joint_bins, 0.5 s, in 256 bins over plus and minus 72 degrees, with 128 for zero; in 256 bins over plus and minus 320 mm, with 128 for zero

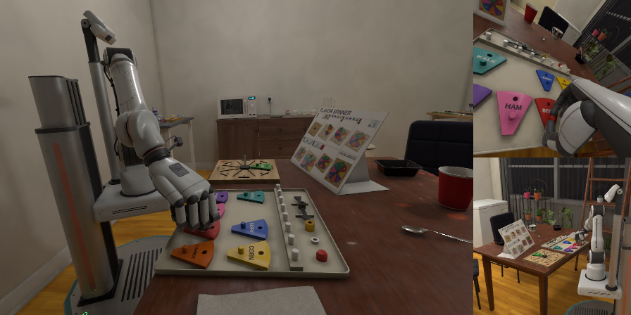R joints 79 8 117 32 34 -71, 250 -523 11, 1 1 -100, 67 -74 0, 3, tips 25 47 155, 26 80 157, 9 61 105, -14 57 94, -30 56 84. Torso joints 286. Base. Camera 214 -1045 336, 27 93 -26, 96 -29 -4

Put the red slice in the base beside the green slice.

128 128 128 128 128 128 0 128 131 127 129 126 127 128 128 127 128 128 127 128 128 127 128 128 128 128
